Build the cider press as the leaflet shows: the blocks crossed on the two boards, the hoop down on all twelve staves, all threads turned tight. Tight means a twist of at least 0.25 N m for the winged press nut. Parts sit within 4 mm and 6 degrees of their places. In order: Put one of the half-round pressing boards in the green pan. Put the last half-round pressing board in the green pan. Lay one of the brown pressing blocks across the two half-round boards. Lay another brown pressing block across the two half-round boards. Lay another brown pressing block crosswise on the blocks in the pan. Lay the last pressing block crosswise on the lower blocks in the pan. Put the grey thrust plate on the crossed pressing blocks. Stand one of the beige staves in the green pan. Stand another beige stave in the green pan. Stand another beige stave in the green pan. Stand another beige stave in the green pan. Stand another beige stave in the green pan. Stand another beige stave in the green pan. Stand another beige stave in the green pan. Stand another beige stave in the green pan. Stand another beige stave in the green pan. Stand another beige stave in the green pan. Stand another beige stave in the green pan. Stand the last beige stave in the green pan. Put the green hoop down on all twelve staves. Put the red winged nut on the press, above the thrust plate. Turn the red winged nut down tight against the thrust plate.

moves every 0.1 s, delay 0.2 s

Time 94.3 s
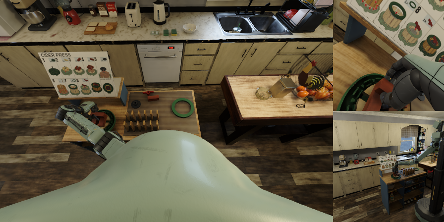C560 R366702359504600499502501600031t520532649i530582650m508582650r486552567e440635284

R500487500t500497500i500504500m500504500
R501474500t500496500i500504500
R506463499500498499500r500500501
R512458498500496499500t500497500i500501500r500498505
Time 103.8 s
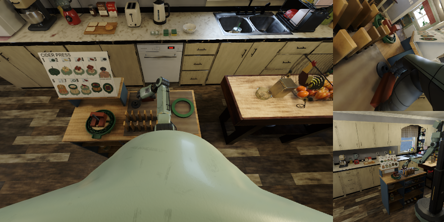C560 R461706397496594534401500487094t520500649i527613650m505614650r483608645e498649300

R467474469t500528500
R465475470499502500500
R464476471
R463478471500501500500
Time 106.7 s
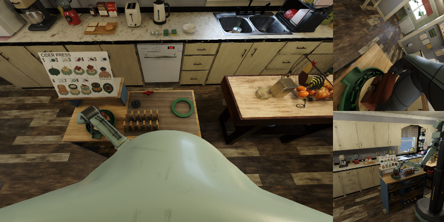C560 R372698342501594534400501502094t520500649i527613650m505614650r483608645e468655273

R500501505499500500500
R500504502
R500509500
R500513499
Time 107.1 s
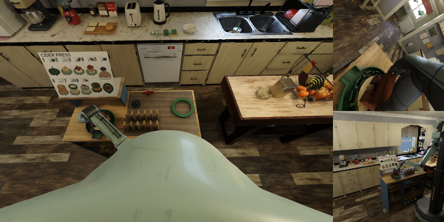C560 R373699343501594533400501502094t520500649i527613650m505614650r483608645e467655274

R500509499
hold
hold
hold
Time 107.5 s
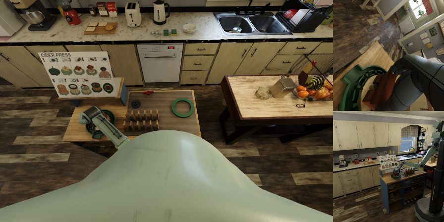C560 R372703343501594533400500502094t520500649i527613650m505614650r483608645e468655274

hold
hold
R500501499
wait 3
R500500500t500514501i500490501m500495500
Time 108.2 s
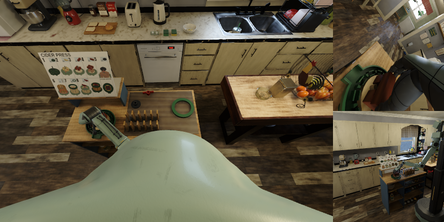C560 R372703343501594533400500502096t520499649i527614650m505614650r483608645e468655274

Rt501500500i500500501m500499500
Rt500499500i500501500m500501500r500501500
hold
Rt499500500i500501500m500501500r500502500
R500497500m500501500r500502500
R501486500t500496500i500505500m500506500r500506500
R503473500t500492499i500506500m500508500r500510500
R512463500499502500500m500506500r500510500
R519460500498504500500i500502500r500508500
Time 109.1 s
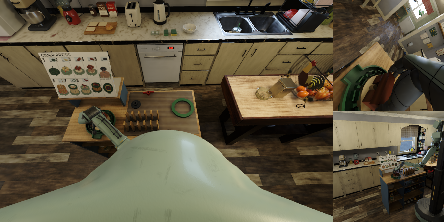C560 R373700343501594533400501502101t519497649i527617650m505617650r483611645e468655274

R515474500498503500500
R506491501
hold
hold
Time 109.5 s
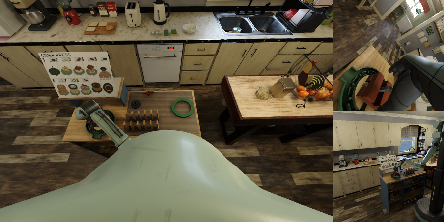C560 R378686343501595531400500506113t520490648i527622650m505623650r483622645e469656274

hold
hold
R501499499
hold
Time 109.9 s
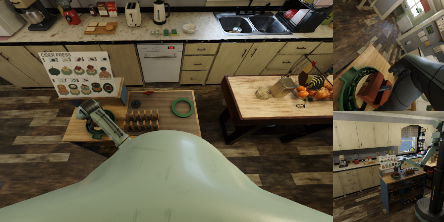C560 R378686343502595531400500506113t520490648i527622650m505623650r483623645e469655274

hold
hold
R513497497499502500500t500506501i500498500m500497500r501496500
R527494494498504500500t500509501i500494500m500493500r501493500
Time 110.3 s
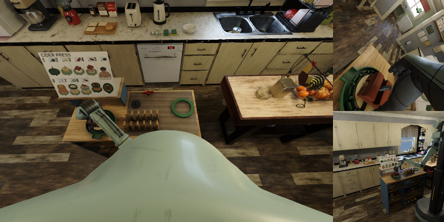C560 R378686343502595531400500506113t520490648i527622650m505623650r483623645e469655274

R540495492498506501500t500512501i500491500m500490500r500490500
R549498492497508501500t500511500i500490500m500489500r500489500
R553502495496509500500t500509500i500490500m500489500r500489500
R552504499495510500500t500509500i500490500m500489500r500489500
